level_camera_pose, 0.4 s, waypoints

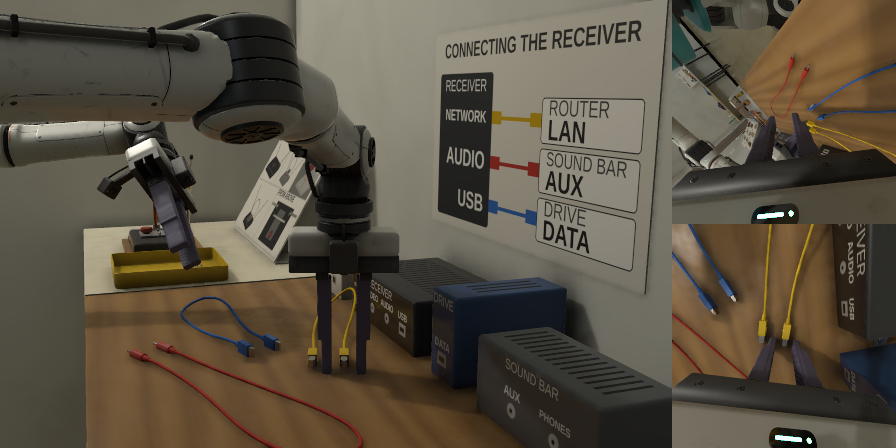R 11 326 856, 0 100 0, 100 0 -2, 30. L -203 209 959, 36 56 -75, 26 71 66, 30. Camera 338, 0 18 98, 100 0 0
R503582464500600500600500498030 L449552490536556425526571566030

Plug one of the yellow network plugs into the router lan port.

R503582464501600500600499498000
